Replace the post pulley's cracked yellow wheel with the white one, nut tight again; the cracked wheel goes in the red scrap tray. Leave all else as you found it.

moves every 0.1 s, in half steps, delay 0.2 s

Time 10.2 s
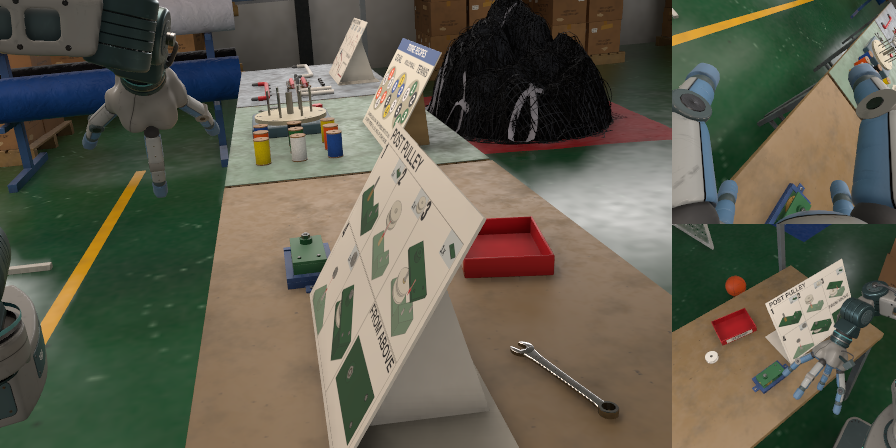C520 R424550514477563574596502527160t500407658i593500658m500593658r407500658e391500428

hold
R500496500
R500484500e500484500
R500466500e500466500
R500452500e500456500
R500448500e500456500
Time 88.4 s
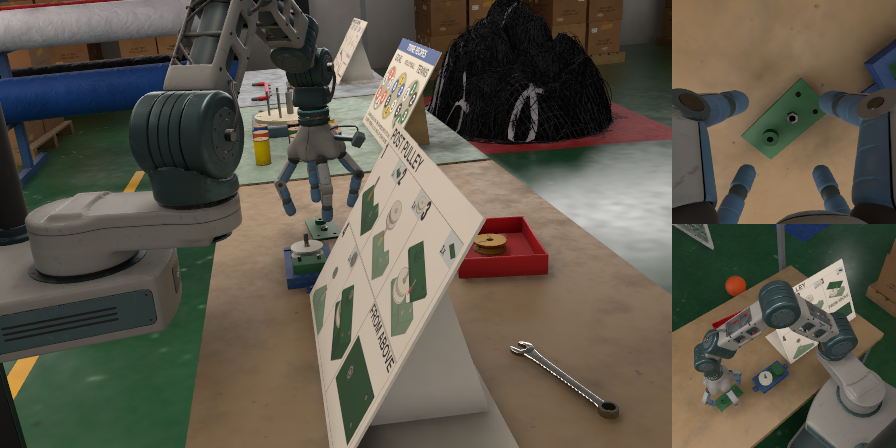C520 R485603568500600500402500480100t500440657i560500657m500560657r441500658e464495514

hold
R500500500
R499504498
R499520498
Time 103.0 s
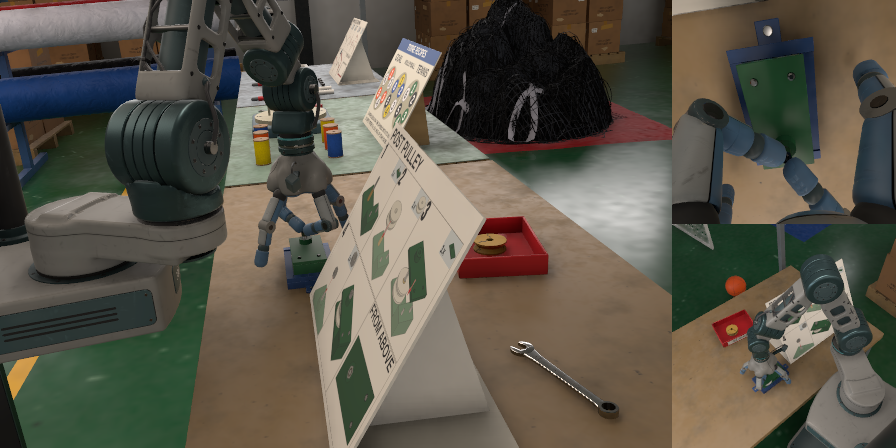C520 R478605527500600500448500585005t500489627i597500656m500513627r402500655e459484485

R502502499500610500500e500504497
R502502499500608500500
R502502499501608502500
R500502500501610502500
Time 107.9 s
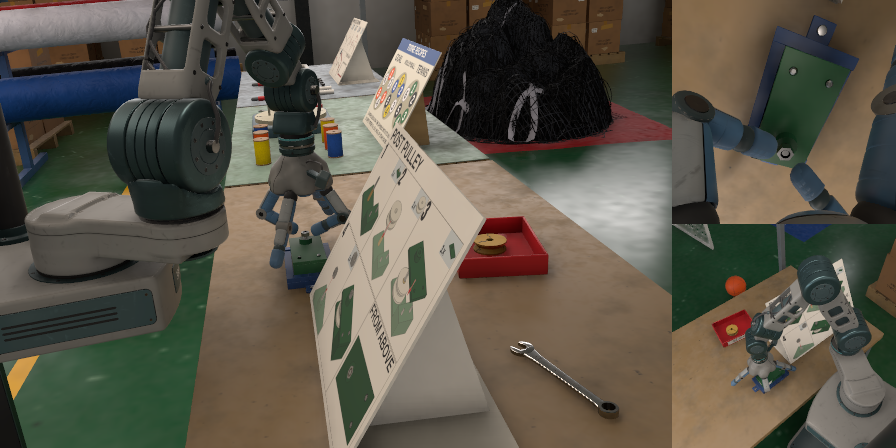C520 R478605528499600500401499513024t500479628i624500638m500521628r376500638e459485486

R499500498499394498500
R502500496500418500500e498504491
R504500492500448500500
R501500492500476500500
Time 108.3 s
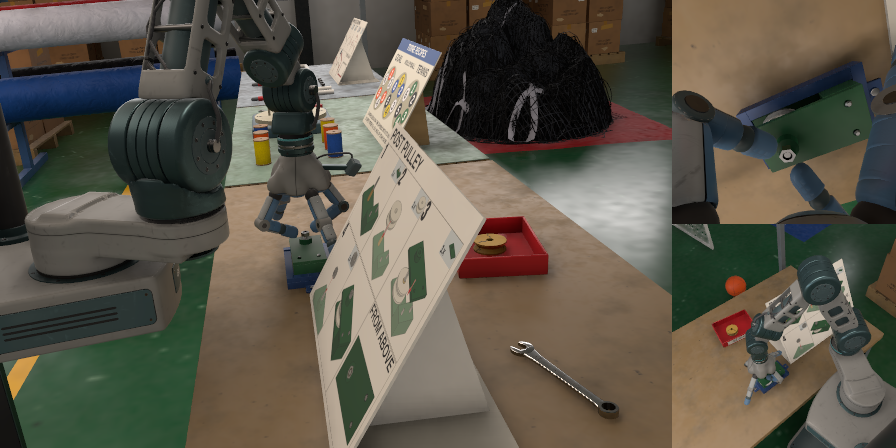C520 R478605528500600500421500439024t500479628i624500638m500521628r376500638e459485486

hold
hold
hold
Rt500505500m500495500
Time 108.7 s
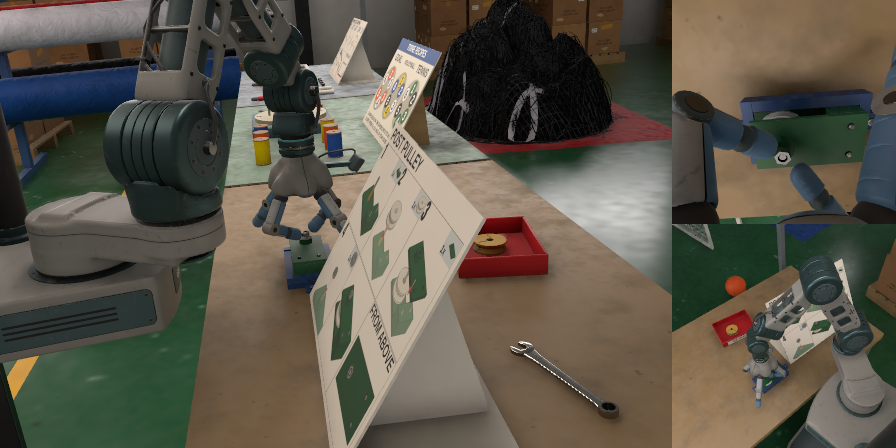C520 R478605527500600500432500427024t500479628i624500638m500521628r376500638e459485485

hold
Rt500505500m500495500
Rt500505500m500495500
Rt500505500m500495500
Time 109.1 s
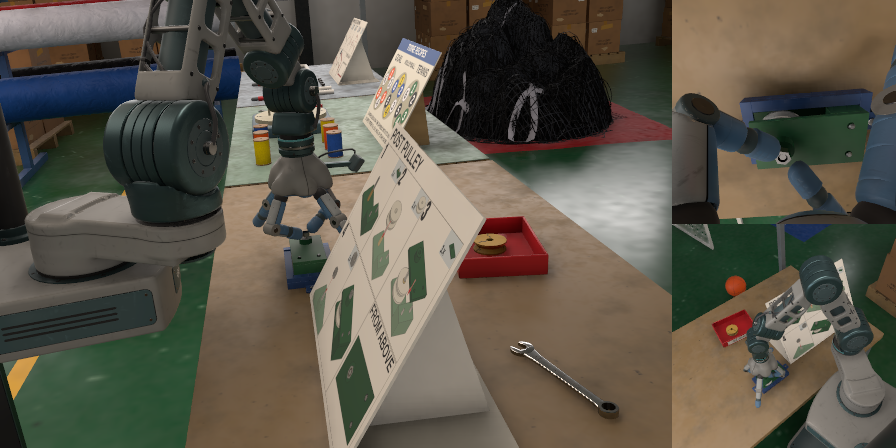C520 R479605527500600500432500427015t500483628i624500638m500517628r376500638e459485485

Rt500505500m500495500
Rt500500499m500495500
Rt500501499m500499499
Rt500502497i498500501m500497496r503500503
Ri495500504r507500506
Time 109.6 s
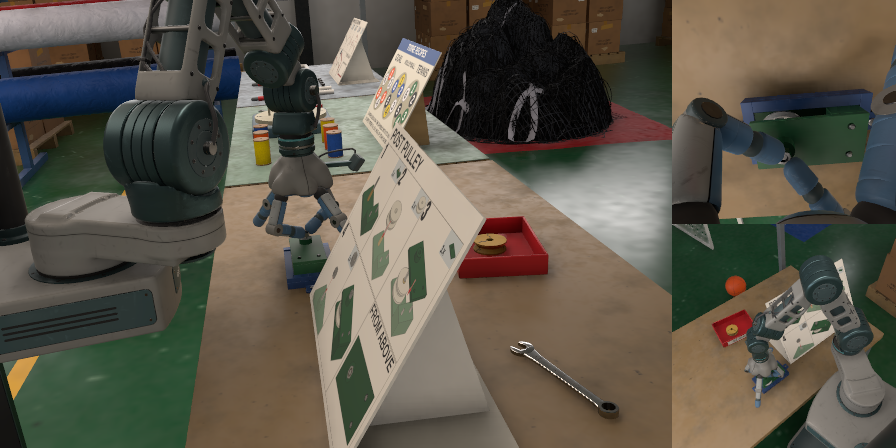C520 R478605527500600500432500427007t500486628i624500638m500512628r376500638e459485485

R500502500500508500500t500503498i494500506m500497497
R500502500500544500500i493500505m500498499r506500505
R500502500500584500500i493500505r506500505
R500502500500606500500i494500505r506500505
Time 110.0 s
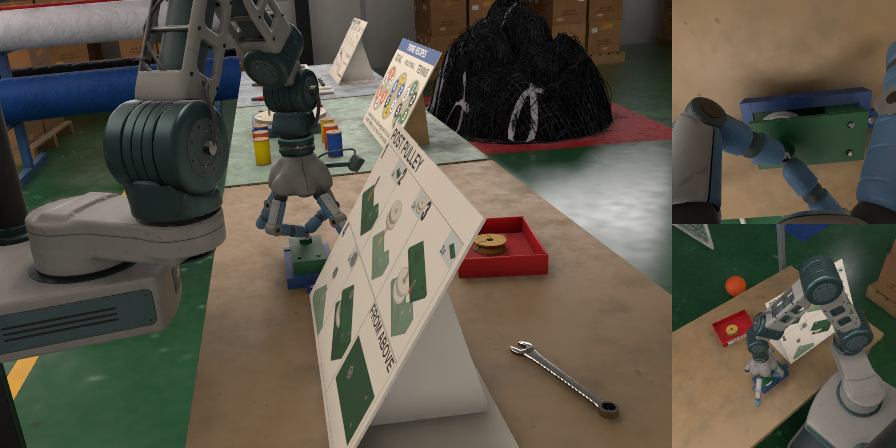C520 R479605527500600500423500436005t500488627i618500643m500512626r382500644e459485485

R500502500500612500500i494500504r504500503
R500502500500612500500i494500504r500500499
R500502500500610500500i497500502
R502502499500610500500i497500502
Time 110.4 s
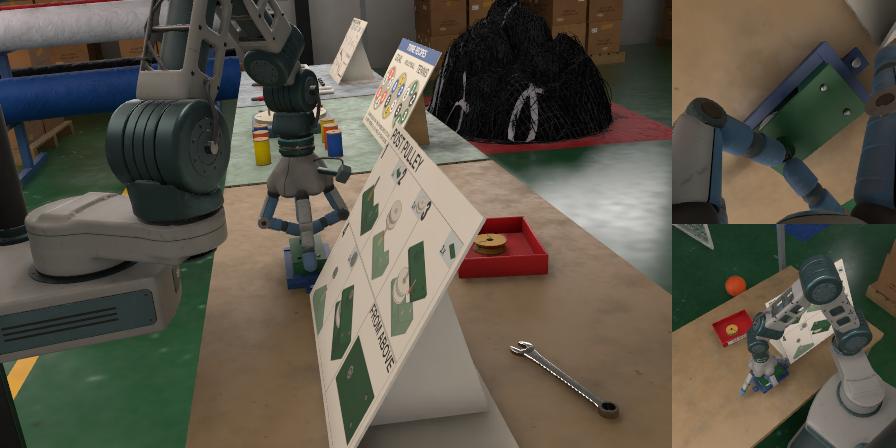C520 R478605527500600500400500510005t500488627i611500649m500512627r387500648e459484485

R502502499500612500500e500504497
R502502499500612500500
R500502500500610500500
R500502500498610501500
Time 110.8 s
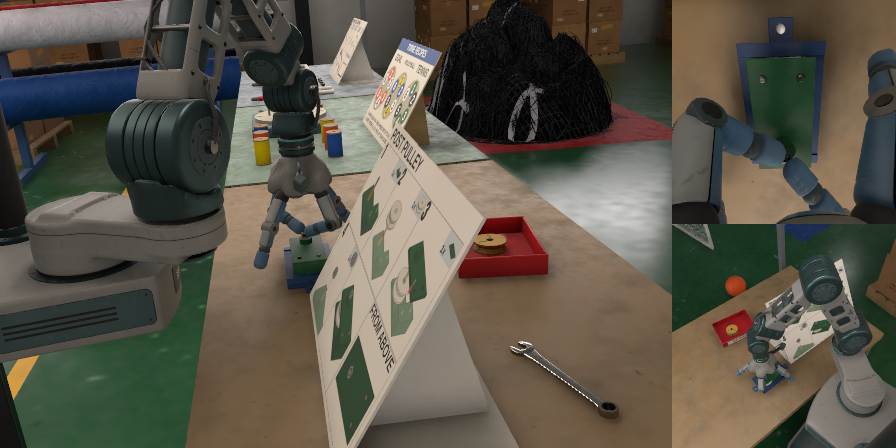C520 R479605527500600500438500579005t500488627i608500650m500512627r385500646e459485485

R500502500500610500500
R500502500500610500500
R502502499501610502500
R502502499501610502500
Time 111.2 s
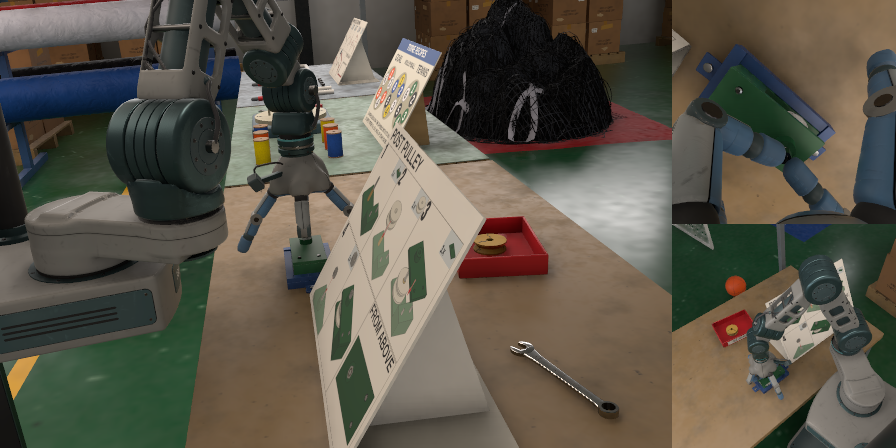C520 R478605527501600500514500599005t500488627i608500650m500512627r385500646e459484486

R502502499500610500500e500506497
R500502500500608500500i498500501m500497498
R502502499500608500500
R502502499501610502500
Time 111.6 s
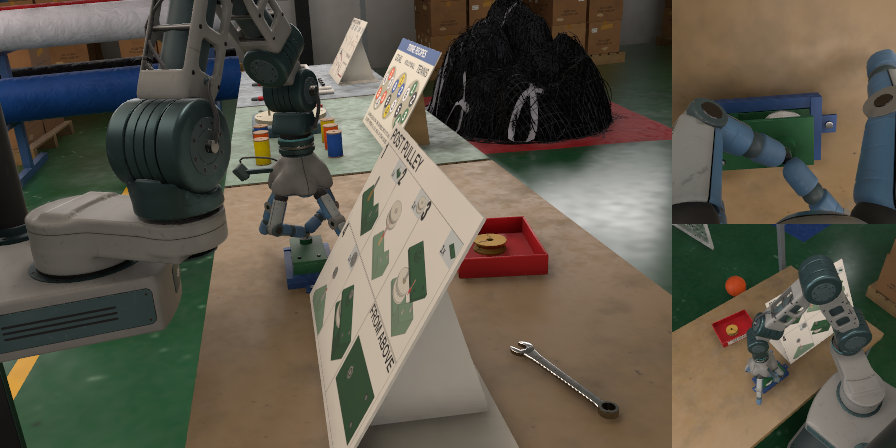C520 R479605527500600500581500558005t500488627i608500651m500512627r385500646e459485485

R499502498500610500500
R499502498500610500500
R500502500500610500500
R500502500500608500500
